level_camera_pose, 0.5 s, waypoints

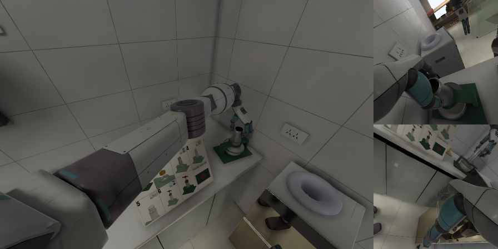R 353 728 25, 0 100 -1, -29 1 96, 119, tips 21 -14 152, 30 130 154, 6 130 154. L 326 559 633, 0 100 0, -68 0 73, 52, tips 23 -19 154, 30 -92 154, 5 -91 154. Base. Head 18 38. Camera 754, 0 62 78, 100 0 0
R588682256500600499471501596119t500500500i500500500m500500500 L581640408500600500432500573052t500500500i500500500m500500500 B500500500 E500500

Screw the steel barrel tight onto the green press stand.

L582640408499600500417499556062t499503499i500494500m500494500
